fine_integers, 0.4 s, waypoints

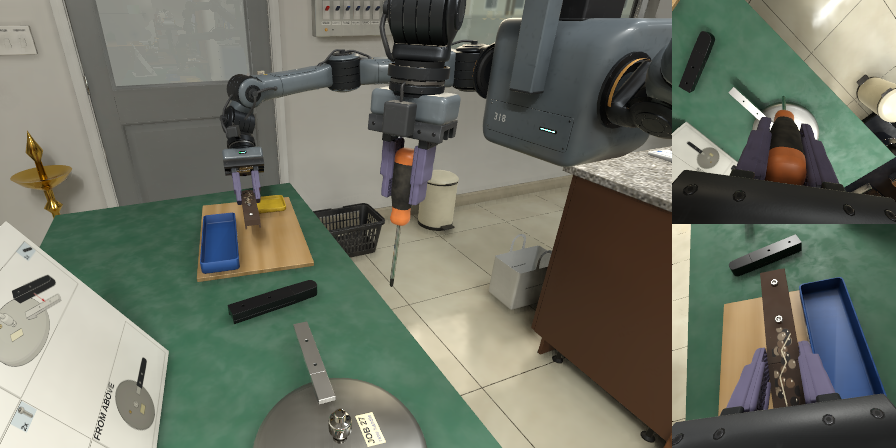R 652 -261 111, 11 70 -70, 99 -16 0, 33. L 546 233 297, 5 0 -100, -50 87 -3, 30. Base. Camera 827 650 499, -36 -81 -45, -91 41 0
65167,-26066,11051,-19143,-16310,-7961,3252,54551,23305,29681,-7928,29876,-206,2964,0,0,0

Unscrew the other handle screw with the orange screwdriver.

64316,-27088,11113,-19521,-15993,-8098,0,54583,23271,29730,-7927,29875,-210,16,-110,-1226,322
